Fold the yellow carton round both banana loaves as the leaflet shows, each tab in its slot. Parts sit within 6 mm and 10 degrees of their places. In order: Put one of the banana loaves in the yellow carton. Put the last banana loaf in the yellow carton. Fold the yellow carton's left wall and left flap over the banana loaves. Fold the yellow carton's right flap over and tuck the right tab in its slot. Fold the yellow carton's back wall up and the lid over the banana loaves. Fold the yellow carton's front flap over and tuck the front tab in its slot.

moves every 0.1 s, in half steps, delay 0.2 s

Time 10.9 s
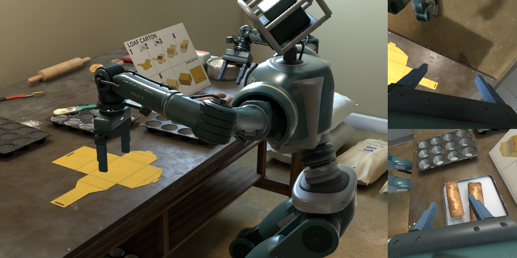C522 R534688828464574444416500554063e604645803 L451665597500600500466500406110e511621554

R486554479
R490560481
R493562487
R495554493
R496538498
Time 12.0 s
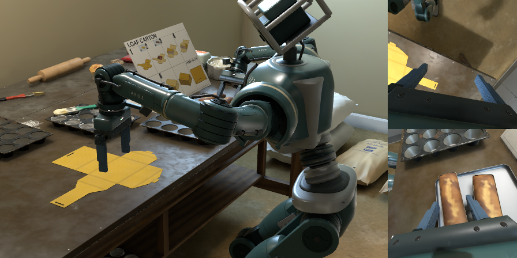C522 R531708823464574443416500554062e603647803 L451665597500600500466500406110e511621554

hold
hold
hold
R500498500
R500488500
R500474500
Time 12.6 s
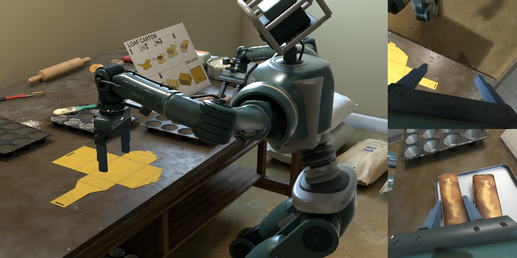C522 R531708823464574443416500554047e603647803 L451665597500600500466500406110e511621554

R499452497
R498436495
R491426488
R489432483
R492458486
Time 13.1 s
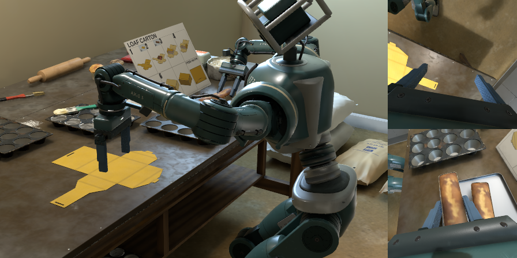C522 R530695822464574444416500554047e606646802 L451665597500600500466500406110e511621554

R497482494
hold
hold
R482500474
R461500447
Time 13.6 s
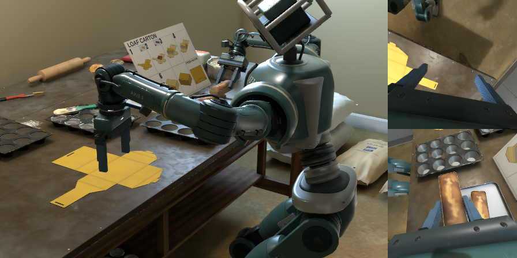C522 R529689820464574443416500554047e606645802 L451665597500600500466500406110e511621554

R441500420
R432498404
R427498396
R426500393
R425500395
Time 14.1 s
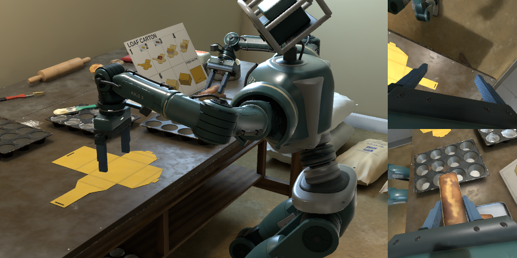C522 R515690800464574444416500554047e604645803 L451665597500600500466500406110e511621554

R427498396e450496512 Le500500500
R425498395
R425498395
R425500395
R425498395
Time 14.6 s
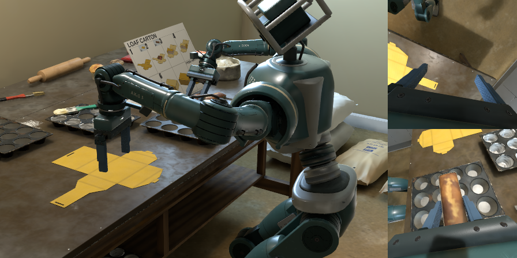C522 R495690772464574444416500554047e590645805 L451665597500600500466500406110e511621554

R425498395e409492496 Le500500500
R425498395e401488489
R425498395e394490481
R425500395e392494473
R425500395e392492464
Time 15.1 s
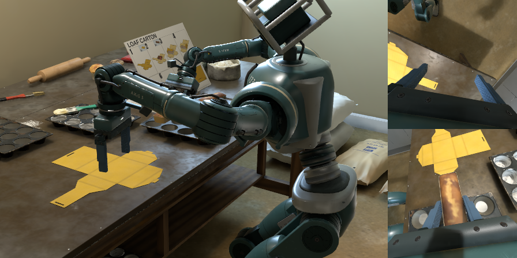C522 R476690745464574444416500554047e566644803 L451665597500600500466500406110e511621554

R425498395e396490457
R424500397e396486445
R424500397
R424498397
R424500397
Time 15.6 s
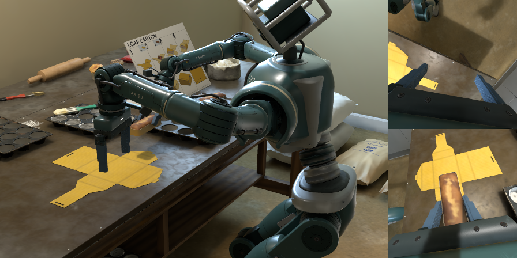C522 R457690718464575444416500554047e538641791 L451665597500600500466500406110e511621554

R426510398
R428520402
R442530423
R459532450
R478524477
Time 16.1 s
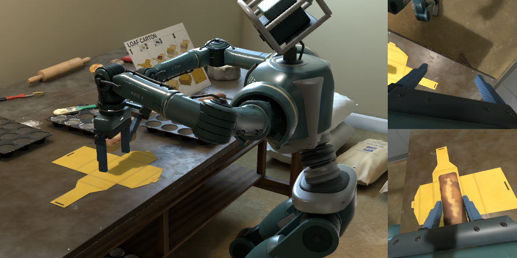C522 R440693692464575444416500554047e518643769 L451665597500600500466500406110e511621554

hold
R499502502498500499500
hold
R499500502
R499502502
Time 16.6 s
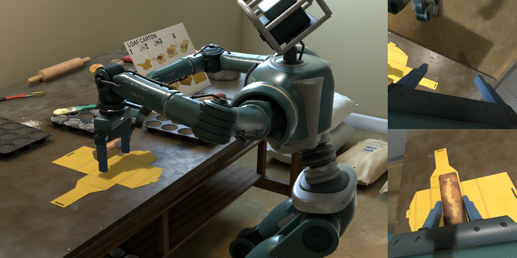C522 R437696689464574443416500554047e516646766 L451665597500600500466500406110e511621554

R500518504
R500536504500502500500
R500548504
R499552502
R499544502
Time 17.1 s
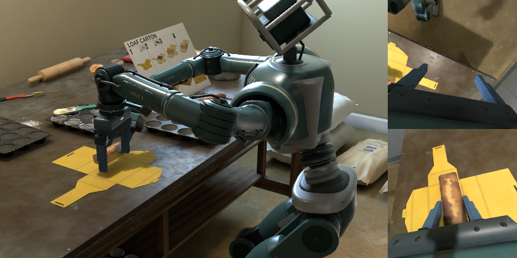C522 R437703690464574444416500554047e516649766 L451665597500600500466500406110e511621554

R500530500500500500514
R500514500500500500507
hold
hold
hold
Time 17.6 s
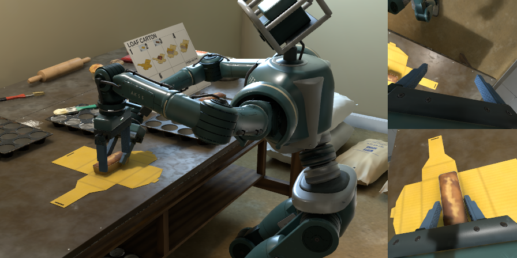C522 R437710690464574444416500554054e516653765 L451665597500600500466500406110e511621554

hold
hold
hold
R501500503
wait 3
R501470498
R501440498e502460508
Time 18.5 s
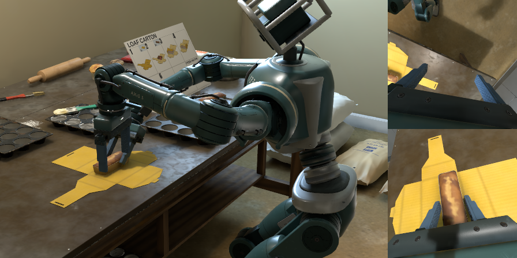C522 R437710690464574444416500554054e516653765 L451665597500600500466500406110e511621554

R500422500e502448508
R503428504500500500522
R514440521
R527458547
R542462573
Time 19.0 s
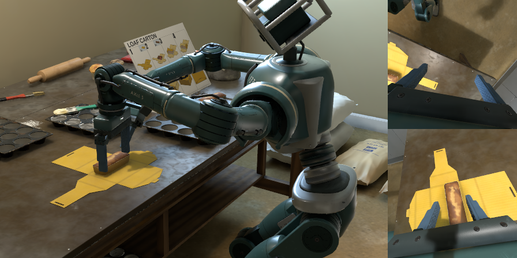C522 R438693692464574444416500554069e517643768 L451665597500600500466500406110e511621554

R551462590
R558470598
R561480604
R561490606502498501500
R562496607
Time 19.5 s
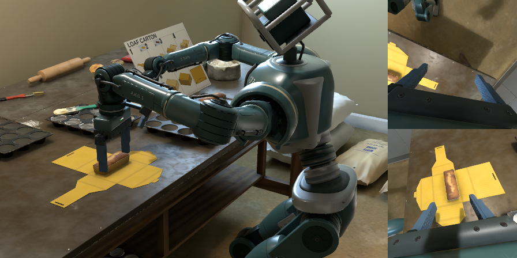C522 R451685714463574444416500555076e534640787 L451665597500600500466500406110e511621554

R563500605e591504554
R562502607
R562500607
R561500606
R561500606501502498500
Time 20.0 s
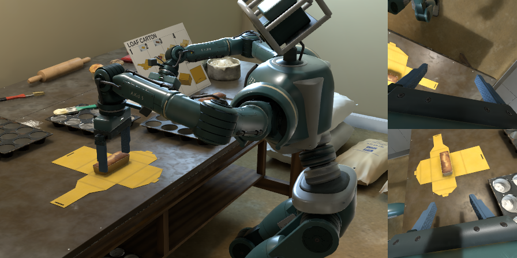C522 R467684742463574444416500554076e557642801 L451665597500600500466500406110e511621554

R561500606501504498500
R562500607501506498500
R561500606500506500500e576502507
R561500606500506500500e572498503
R561500606501506498500
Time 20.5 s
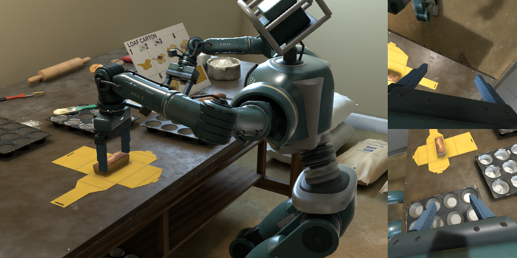C522 R483684769461574445418500557076e579644805 L451665597500600500466500406110e511621554

R561500604501506498500
R561498606500506500500
R559498605500506500500
R560500603501506498500
R560500603501506498500
